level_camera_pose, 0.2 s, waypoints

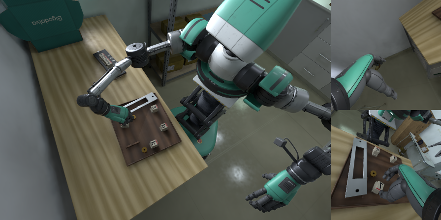R -146 711 342, 0 100 -1, 100 0 6, 37, tips 15 21 124, 24 73 126, 7 73 125, -10 40 66, -22 39 59. L 402 611 35, 0 100 0, 73 0 69, 96, tips 15 12 123, 21 -106 124, 4 -106 125, -13 -107 122, -28 -104 102. Base. Camera 786, 8 86 50, 100 -9 0
R464678335500600499600500506037t500500500i500500500m500500500r500500500l500500500 L601653259500600500573500569096t500500500i500500500m500500500r500500500l500500500 B500500500

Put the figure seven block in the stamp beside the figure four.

R464683335500600499600500506037l500500499
